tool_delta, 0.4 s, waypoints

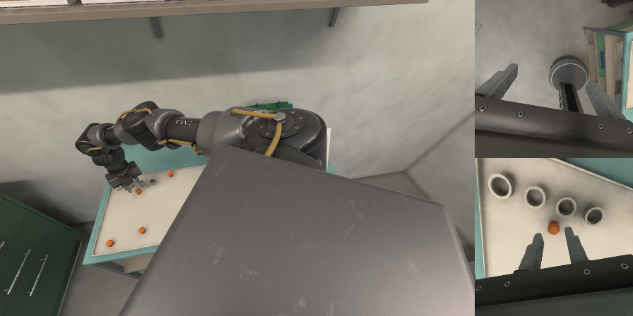R -440 706 414, 0 100 0, 76 0 65, 35. L -564 368 -224, 0 100 0, 34 0 94, 110. Base. Head -70 51. Camera 759, 0 78 63, 100 0 0

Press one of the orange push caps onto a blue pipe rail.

R501499534500501501500 L500500500 B500500500 E504500
